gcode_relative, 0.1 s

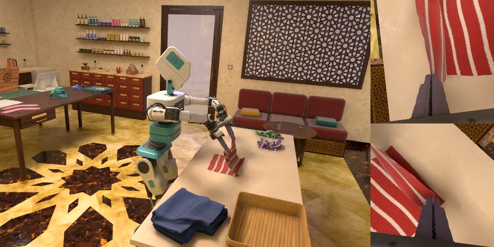R 555 -150 159, 55 19 -81, 56 -80 20, 2. L 553 99 159, 55 -25 -80, -83 -1 -56, 2. Base. Camera 805 -1822 857, -30 90 -30, 94 33 5

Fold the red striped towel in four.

T1 G91 G1 X-7.8 Y-0.1 Z-6.3 A-0.5 B-0.4 C0.3 S2.4
T2 G91 G1 X-8.2 Y-0.7 Z-6.4 A-0.4 B-0.9 C0.0 S3.0
